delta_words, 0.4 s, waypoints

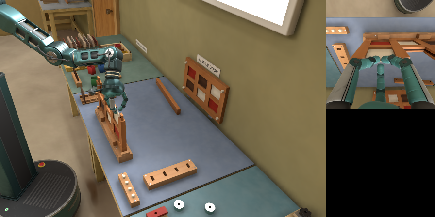R -183 694 981, 4 100 3, 6 -4 100, 10, tips 0 -11 151, 10 6 150, -16 9 152. Base. Camera 939, 2 57 82, 100 -4 0

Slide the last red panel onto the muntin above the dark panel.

R left 7 up 46 away 42 tipnear 1 ccw 5 open 13t500491502i507504503m498501500 B500500500
